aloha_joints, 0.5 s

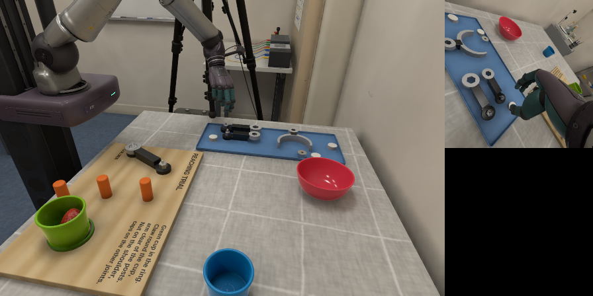R joints -5 51 43 93 108 -78 -42, 523 185 129, 0 0 -100, 49 -87 0, 38, tips 15 20 124, 23 73 125, 6 73 125, -10 40 66, -22 39 60. Torso joints 645. Base. Camera 664 -700 498, -14 84 -52, 98 17 1
[-0.091, 0.888, 0.755, 1.625, 1.887, -1.368, -0.740, 0.40, 0.015, 0.020, 0.124, 0.023, 0.073, 0.125, 0.006, 0.073, 0.125, -0.010, 0.040, 0.066, -0.022, 0.039, 0.060, 0.645, 0.000, 0.000, 0.000]

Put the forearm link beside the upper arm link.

[-0.278, 1.180, 0.680, 1.109, 2.060, -1.618, -0.540, 0.40, 0.015, 0.020, 0.124, 0.023, 0.073, 0.125, 0.006, 0.074, 0.125, -0.010, 0.040, 0.066, -0.021, 0.039, 0.060, 0.645, 0.000, 0.000, 0.000]
